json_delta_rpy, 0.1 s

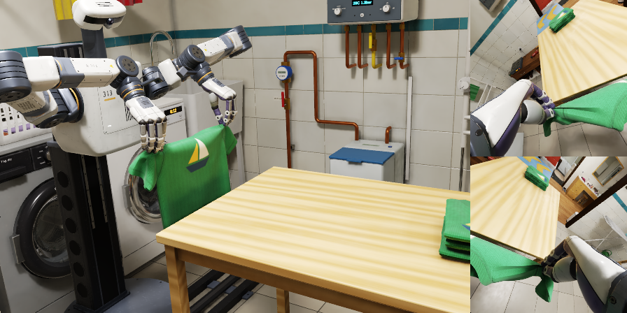R 416 -150 977, 0 0 -100, 98 -21 0, 0, tips 14 39 125, 22 50 126, 4 50 127, -13 47 121, -27 49 109. L 418 159 978, -1 0 -100, -98 -20 1, 0, tips 15 -40 125, 21 -54 126, 6 -53 126, -12 -47 122, -28 -48 109. Base. Camera 1318 -1086 1314, -55 79 -28, 83 55 -7

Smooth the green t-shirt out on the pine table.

{"right": {"position": {"x": 0.1, "y": -0.4, "z": -1.4}}, "left": {"position": {"x": 0.1, "y": -0.2, "z": -0.9}}}
